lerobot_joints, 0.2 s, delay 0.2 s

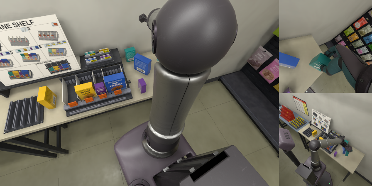R joints 11 7 -16 110 -38 42 69, 425 -260 219, -1 -1 -100, 31 -95 0, 28, tips 15 25 124, 23 69 125, 6 68 125, -10 42 56, -22 42 51. Torso joints 703. Base. Camera 1 121 693, 45 -24 -86, -47 -88 0
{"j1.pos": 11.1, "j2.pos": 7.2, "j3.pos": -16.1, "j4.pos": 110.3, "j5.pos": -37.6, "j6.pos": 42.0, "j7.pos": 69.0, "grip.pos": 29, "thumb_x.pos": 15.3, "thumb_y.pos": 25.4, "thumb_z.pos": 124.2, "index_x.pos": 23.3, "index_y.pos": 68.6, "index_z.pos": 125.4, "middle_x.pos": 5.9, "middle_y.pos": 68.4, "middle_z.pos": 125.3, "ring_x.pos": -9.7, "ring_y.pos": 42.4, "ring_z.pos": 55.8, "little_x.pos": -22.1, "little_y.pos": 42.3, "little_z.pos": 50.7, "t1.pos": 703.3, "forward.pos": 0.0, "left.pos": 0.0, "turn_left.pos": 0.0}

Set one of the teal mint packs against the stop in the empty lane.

{"j1.pos": 1.2, "j2.pos": 1.3, "j3.pos": -8.1, "j4.pos": 115.8, "j5.pos": -40.6, "j6.pos": 45.9, "j7.pos": 73.7, "grip.pos": 14, "thumb_x.pos": 18.1, "thumb_y.pos": 53.3, "thumb_z.pos": 114.5, "index_x.pos": 21.8, "index_y.pos": 53.9, "index_z.pos": 121.2, "middle_x.pos": 5.5, "middle_y.pos": 55.1, "middle_z.pos": 120.3, "ring_x.pos": -9.8, "ring_y.pos": 42.5, "ring_z.pos": 55.6, "little_x.pos": -21.7, "little_y.pos": 42.4, "little_z.pos": 50.7, "t1.pos": 703.3, "forward.pos": -0.1, "left.pos": 0.1, "turn_left.pos": 0.0}
